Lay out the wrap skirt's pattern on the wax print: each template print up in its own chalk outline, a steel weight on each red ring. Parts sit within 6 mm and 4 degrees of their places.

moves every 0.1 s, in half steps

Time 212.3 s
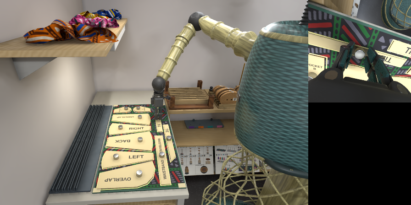C528 R509670522499600499508499400039e571527581

R500496498
R500486498
R500470498e514488503
R498442496e524472504
R493416489e530458502
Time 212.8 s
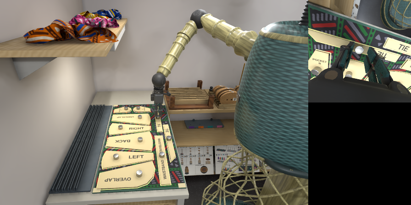C528 R509661521499600499508499400039e574524582

R482394477e523446494
R469384459e509442485
R456386444e488442471
R451400438e471448462
R453426438e461460459
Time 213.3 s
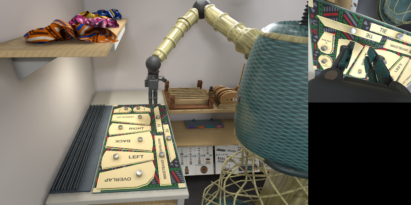C528 R499632509499600499508499400039e575509577

R458454447e461476465
R471480464e468490475
R484494479e479496484
R493500489500500500500e488500493
R496500496
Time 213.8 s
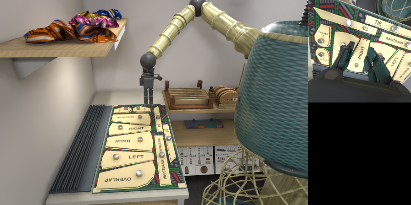C528 R494629502500600500508500400039e567505571

hold
R498500498
hold
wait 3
R502498500
hold
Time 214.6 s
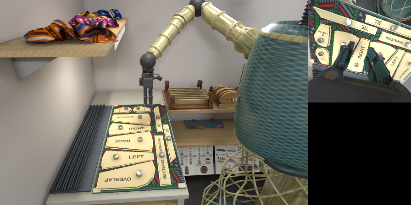C528 R494628502500600499508499400039e567505571

hold
R500500500
R498500498
hold
R500500498
hold
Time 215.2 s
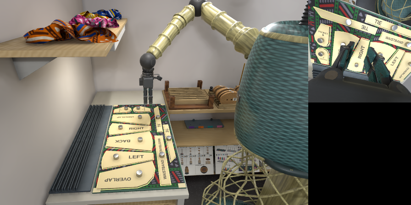C528 R494628502500600499508500400039e567505571

hold
hold
hold
hold
hold
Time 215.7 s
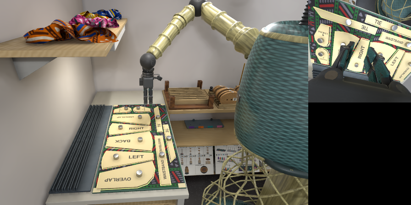C528 R494629502500600499508499400039e567505571

done
